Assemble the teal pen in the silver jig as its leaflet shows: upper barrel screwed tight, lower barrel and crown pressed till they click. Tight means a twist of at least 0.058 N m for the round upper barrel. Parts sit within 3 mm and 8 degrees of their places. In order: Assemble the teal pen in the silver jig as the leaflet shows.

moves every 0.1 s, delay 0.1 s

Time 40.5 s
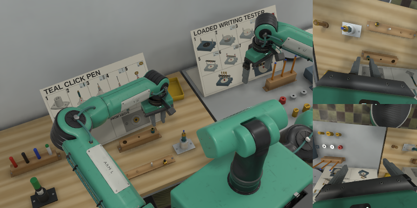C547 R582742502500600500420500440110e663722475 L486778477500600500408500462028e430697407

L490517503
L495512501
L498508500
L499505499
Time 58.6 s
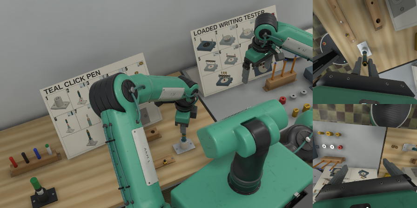C547 R582742502500600500420500440110e663722475 L512773465500600500520500598020e465662405

hold
L500499499500500500494
hold
L500499498500500500495
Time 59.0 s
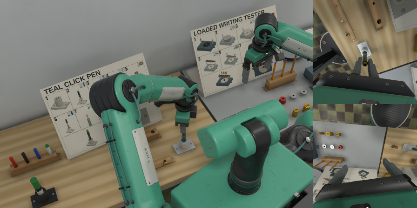C547 R582742502500600500420500440110e663722475 L512773465500600500520500598015e465662405

hold
L500499498500501500495
hold
L500499499500500500500
hold
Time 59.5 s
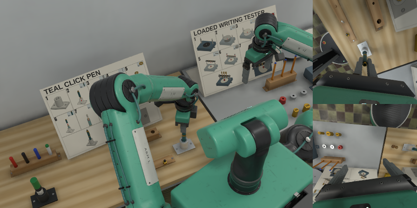C547 R582742502500600500420500440110e663722475 L512773465500600500520500598014e465662405

hold
L500500498e494506503
L500501498500502500500e488511504
L500501499500514500500e482516506
L500501499500528500500
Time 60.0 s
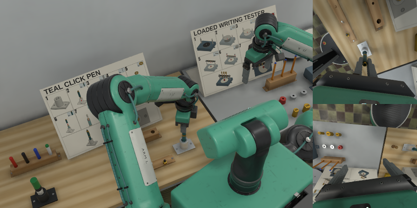C547 R582742502500600500420500440110e663722476 L512773464499600500528500596014e461666406

L500501499500541499500
L500501498500551499500
L500501498500556500500
L500501498499555500500
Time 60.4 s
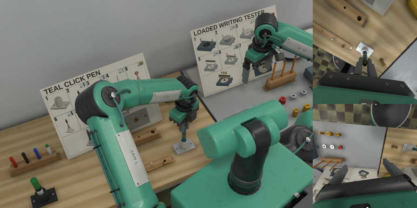C547 R582742502500600500420500440110e663722475 L512773465500600500583500556014e452673408

L500501499499556500500
L499501499499557500500
L499501498499557500500e487521505
L499501498500556500500
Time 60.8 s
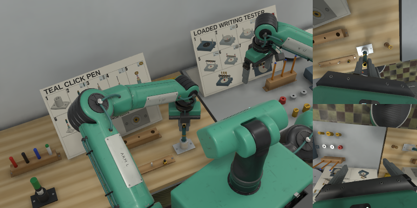C547 R582742502500600500420500440110e663722475 L512773465500600500597500477014e445682410

L499501498500556500500
L499501498499555500500
L499501499499556501500
L499501499500557501500e495516504
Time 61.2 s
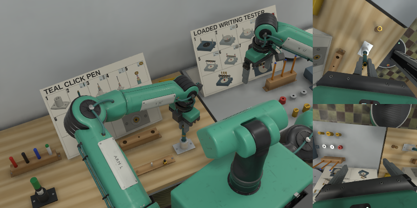C547 R582742502500600500420500440110e663722475 L512773464500600500558500418014e441688411

L500501499500556500500
L499501499500555500500
L499501499500556500500
L499501499500556500500
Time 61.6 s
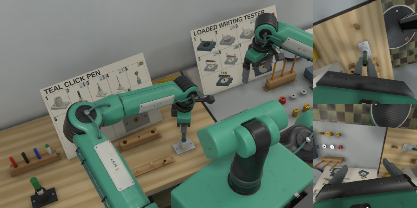C547 R582742502500600500420500440110e663722475 L512773464500600500470500405014e438697412

L500501499500556501500e498512503
L500501499500556501500
L500501499499557501500
L499501499499557500500
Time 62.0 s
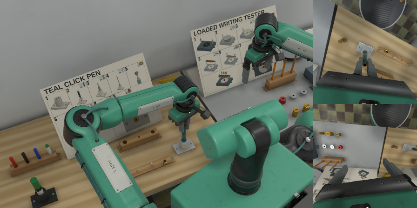C547 R582742502500600500420500440110e663722475 L512773464500600500409500458014e436702413

L499501499499556500500e498511502
L499500498500555500500
L500500498500546500500
L500500498500537501500
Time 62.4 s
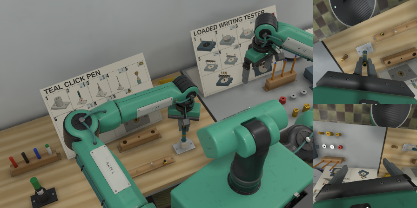C547 R582742502500600500420500440110e663722475 L512773464501600500405500532014e435706413

L500500499500521501500
hold
hold
hold
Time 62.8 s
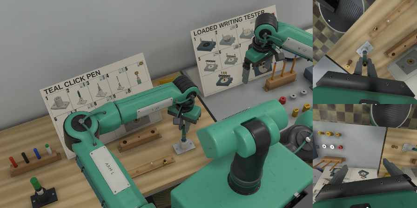C547 R582742502500600500420500440110e663722475 L512773464500600500413500549014e435707414

L499500499500500500510
L499500499500500500506
hold
hold
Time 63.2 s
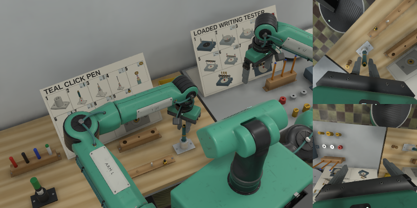C547 R582742502500600500420500440110e663722475 L512773465500600500413500549020e435707414

L500499498500493500500
L500499498500480500500
L500499498500465500500
L500499499501453500500e504490500
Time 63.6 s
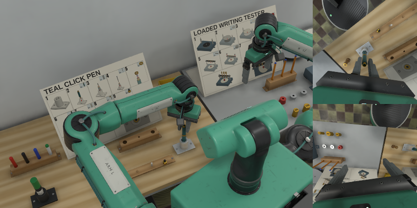C547 R582742502500600500420500440110e663722475 L512773464500600500405500531020e435707414

L500499499501447500500
L500499498501445500500
L500499498500445500500
L500499499500445500500e505489500
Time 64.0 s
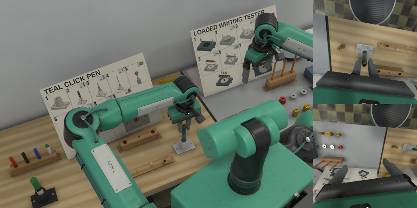C547 R582742502500600500420500440110e663722475 L512774464499600500411500454020e436703413

L500499499501445500500
L499499499501444500500
L500499498501445499500e505486498
L500499499501445499500
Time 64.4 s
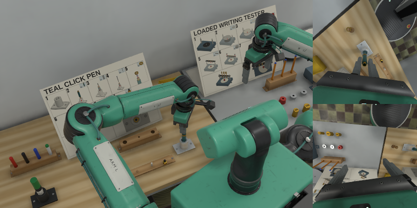C547 R582742502500600500420500440110e663722475 L512774464500600500482500402020e438696412

L500499499501444500500
L500499499500445500500
L500499498500445500500
L500499498501444500500e510483498
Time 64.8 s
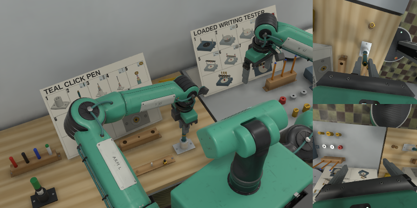C547 R582742502500600500420500440110e663722475 L512774465500600499561500420020e441690412

L500499498501445500500
L500498499501445500500
L499499499501445500500e513482498
L499499499501445500500
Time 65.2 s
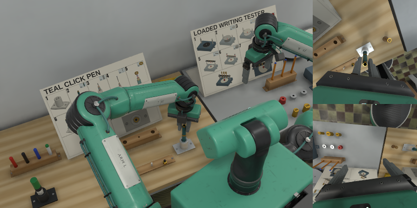C547 R582742502500600500420500440110e663722475 L512773465500600500600500490020e446682410

L500499498501444500500
L500499498500445500500
L500499499500444499500e519481497
L500499499501445499500
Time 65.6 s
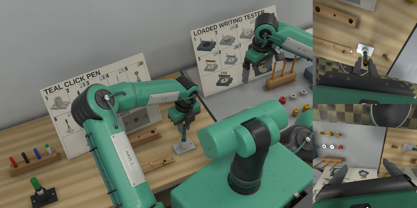C547 R582742502500600500420500440110e663722475 L512774464500600500581500558020e451675409

L500499498501449500500
L500499498500459500500
L500499499500472500500
L499499499500487500500
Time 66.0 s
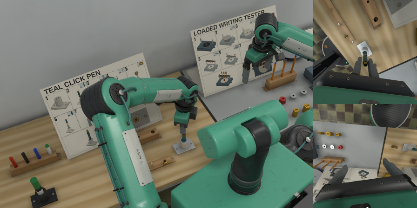C547 R582742502500600500420500440110e663722475 L512774464500600500523500597020e460667407

hold
hold
L500499498500500500494
hold
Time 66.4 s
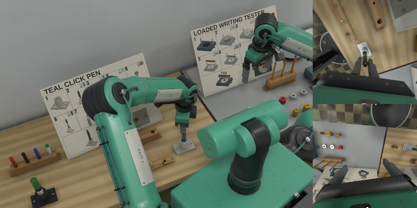C547 R582742502500600500420500440110e663722475 L512773464500600500520500598015e460666407

L501499499500500500495
hold
L500499499500501500495
hold
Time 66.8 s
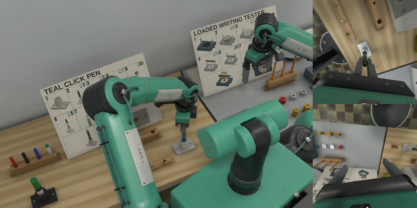C547 R582742502500600500420500440110e663722475 L512773465500600500520501598014e460666407

hold
L500500498
L500501498501502500500
L500501499500512500500
L500501499500526500500
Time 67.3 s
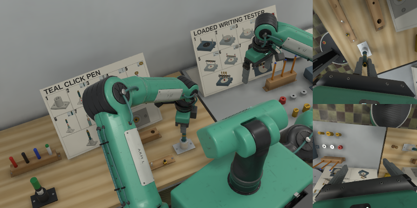C547 R582742502500600500420500440110e663722475 L512773464500600500523500597014e459667407

L500501499500539500500
L500501498500547500500
L500501498500551500500
L500501498499552500500
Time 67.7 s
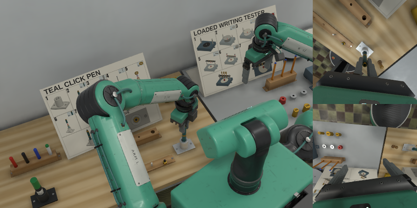C547 R582742502500600500420500440110e663722475 L512773465499600500574500567014e452674409

L499501498499553500500
L499501498499553499500
L499501498499552500500
L499501498499553500500e490519505
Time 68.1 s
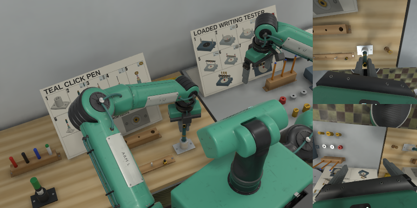C547 R582742502500600500420500440110e663722475 L512773465500600500600500507014e446680410

L499501498499553500500
L499501498500552501500
L499501498500552501500
L499501499499552500500
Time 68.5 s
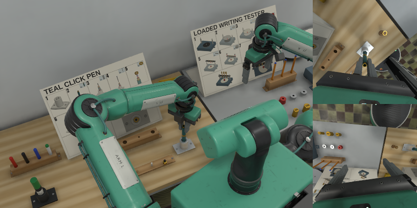C547 R582742502500600500420500440110e663722475 L513774464500600500576500435014e442688411

L499501499499553500500
L499501499500553501500e496514503
L499501499500552501500
L499501499500553501500
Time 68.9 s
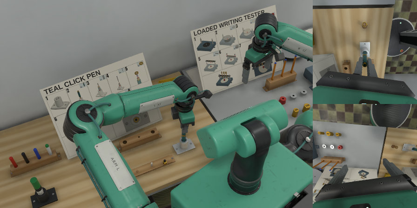C547 R582742502500600500420500440110e663722475 L513774464500600500500500400014e438696412

L499501499500552501500
L499501499500552500500
L499501499500553500500e498511502
L499501499500553501500
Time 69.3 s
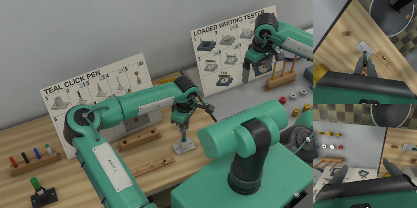C547 R582742502500600500420500440110e663722475 L512774464500600500431500428014e436701413

L499501499500553501500
L499501499500552500500
L499501499500553500500
L499501499500551501500
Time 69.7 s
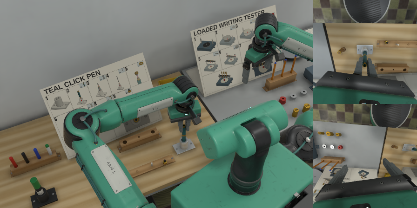C547 R582742502500600500420500440110e663722475 L512774464500600500401500488014e435704413

L500501499500544501500e502506503
L500501499500534501500
L500500499500520501500
hold
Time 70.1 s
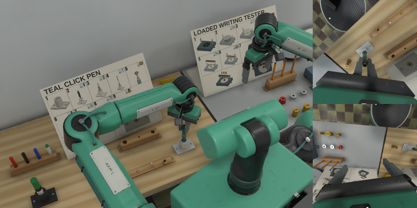C547 R582742502500600500420500440110e663722475 L512774464500600500415500552014e435708414

hold
L499500499500500500510
L499500499500500500506
hold
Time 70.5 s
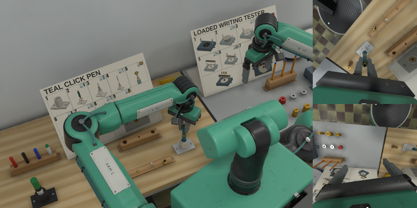C547 R582742502500600500420500440110e663722475 L512774464500600500416500555014e435708414

hold
hold
hold
L500500499500498500500
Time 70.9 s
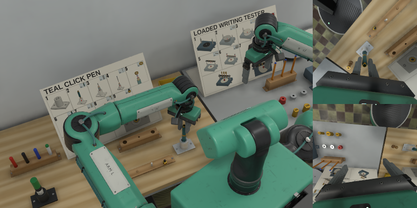C547 R582742502500600500420500440110e663722475 L512774465500600500416500555020e435708414

L500499498500487500500
L500499498501473500500
L500499499501459500500
L500499499500450500500
